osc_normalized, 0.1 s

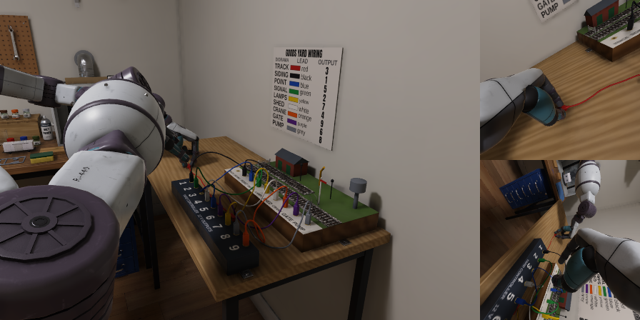R 620 -34 180, 67 0 -74, 0 100 0, 17, tips 22 32 153, 23 85 155, 9 54 93. L 737 314 20, 0 -10 -100, -100 -2 0, 0, tips 21 -47 153, 24 -73 155, 9 -54 88. Base. Camera 417 -832 445, 41 85 -33, 90 -43 1

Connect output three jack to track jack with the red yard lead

[0.000, 0.000, 0.000, 0.000, 0.000, 0.000, 0.71, 0.000, 0.000, 0.000, 0.000, 0.000, 0.000, 0.000, 0.000, 0.000, 0.000, 0.000, 0.000, 0.000, 0.000, 0.000, 1.00, 0.000, 0.000, 0.000, 0.000, 0.000, 0.000, 0.000, -0.002, -0.013, 0.000, 0.000, 0.000]
